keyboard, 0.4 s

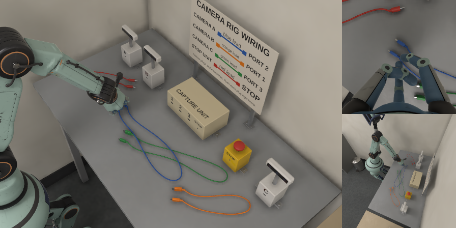R -209 1100 947, 6 87 48, 67 32 -67, 19, tips 0 28 102, 11 6 147, -11 6 147. Base. Camera 2010, 0 77 63, 100 0 0

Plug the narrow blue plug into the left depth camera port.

> d15 f12 w14 x1 thumb 0 0 1
